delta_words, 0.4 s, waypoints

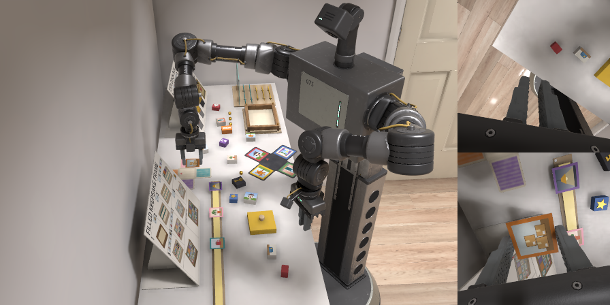R -166 1136 1453, 0 100 -1, 100 0 3, 54. L 199 1009 984, 0 100 0, -43 0 90, 13. Base. Camera 1321, -1 60 80, 100 2 0

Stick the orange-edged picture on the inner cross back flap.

R left 95 up 30 away 120 tipaway 0 close 2 L right 0 tipaway 0 B500500500
